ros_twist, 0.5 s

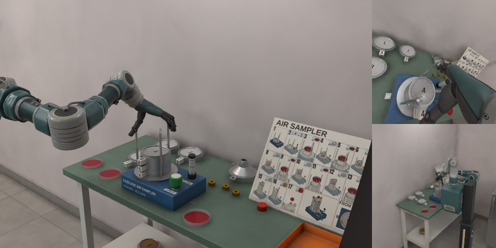R 418 -464 219, 0 0 -100, 84 -55 0, 96, tips 15 -28 114, 21 121 114, 4 121 116, -12 122 112, -28 117 92. Base. Camera -683 -1332 772, 78 51 -35, 55 -84 -1

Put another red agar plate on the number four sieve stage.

twist: {linear: {x: -0.044, y: -0.118, z: 0.151}, angular: {x: 0.00, y: -0.01, z: -0.56}}
gripper: {position: 0.096}
thumb: {thumb_x: 0.000, thumb_y: 0.016, thumb_z: 0.010}
index: {index_x: 0.000, index_y: -0.022, index_z: 0.011}
middle: {middle_x: 0.000, middle_y: -0.021, middle_z: 0.011}
ring: {ring_x: -0.001, ring_y: -0.019, ring_z: 0.011}
little: {little_x: 0.000, little_y: -0.015, little_z: 0.011}
cmd_vel: {linear: {x: 0.000, y: 0.000}, angular: {z: 0.000}}
